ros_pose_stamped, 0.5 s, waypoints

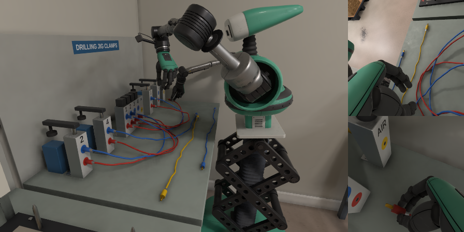R 499 -387 909, 37 36 -86, -1 -92 -39, 8, tips 15 34 125, 25 58 126, 6 57 125, -10 43 56, -22 42 50. L 406 142 1126, 23 -14 -96, 70 -67 26, 25, tips 15 -27 124, 23 -67 125, 7 -66 125, -10 -40 66, -21 -39 59. Base. Camera 139 972 1310, 23 -91 -35, -97 -25 0
right_pose: {position: {x: 0.4992, y: -0.3874, z: 0.9092}, orientation: {x: -0.963, y: 0.040, z: -0.184, w: 0.195}}
right_gripper: {position: 0.0083}
right_thumb: {thumb_x: 0.0152, thumb_y: 0.0343, thumb_z: 0.1247}
right_index: {index_x: 0.0246, index_y: 0.0582, index_z: 0.1259}
right_middle: {middle_x: 0.0064, middle_y: 0.0570, middle_z: 0.1251}
right_ring: {ring_x: -0.0101, ring_y: 0.0433, ring_z: 0.0555}
right_little: {little_x: -0.0220, little_y: 0.0421, little_z: 0.0505}
left_pose: {position: {x: 0.4055, y: 0.1415, z: 1.1260}, orientation: {x: 0.910, y: 0.392, z: 0.078, w: 0.108}}
left_gripper: {position: 0.0250}
left_thumb: {thumb_x: 0.0152, thumb_y: -0.0267, thumb_z: 0.1241}
left_index: {index_x: 0.0234, index_y: -0.0670, index_z: 0.1250}
left_middle: {middle_x: 0.0066, middle_y: -0.0664, middle_z: 0.1250}
left_ring: {ring_x: -0.0098, ring_y: -0.0402, ring_z: 0.0658}
left_little: {little_x: -0.0212, little_y: -0.0386, little_z: 0.0593}
base: {forward: 0.0000, left: 0.0000, turn_left: 0.000}

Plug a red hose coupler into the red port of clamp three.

right_pose: {position: {x: 0.5234, y: -0.3874, z: 0.9014}, orientation: {x: -0.963, y: 0.041, z: -0.185, w: 0.193}}
right_gripper: {position: 0.0004}
right_thumb: {thumb_x: 0.0189, thumb_y: 0.0642, thumb_z: 0.1117}
right_index: {index_x: 0.0209, index_y: 0.0423, index_z: 0.1194}
right_middle: {middle_x: 0.0053, middle_y: 0.0446, middle_z: 0.1186}
right_ring: {ring_x: -0.0104, ring_y: 0.0427, ring_z: 0.0556}
right_little: {little_x: -0.0214, little_y: 0.0416, little_z: 0.0509}
left_pose: {position: {x: 0.4065, y: 0.1425, z: 1.1255}, orientation: {x: 0.910, y: 0.393, z: 0.077, w: 0.108}}
left_gripper: {position: 0.0248}
left_thumb: {thumb_x: 0.0150, thumb_y: -0.0269, thumb_z: 0.1241}
left_index: {index_x: 0.0234, index_y: -0.0678, index_z: 0.1250}
left_middle: {middle_x: 0.0065, middle_y: -0.0671, middle_z: 0.1251}
left_ring: {ring_x: -0.0099, ring_y: -0.0401, ring_z: 0.0657}
left_little: {little_x: -0.0209, little_y: -0.0386, little_z: 0.0593}
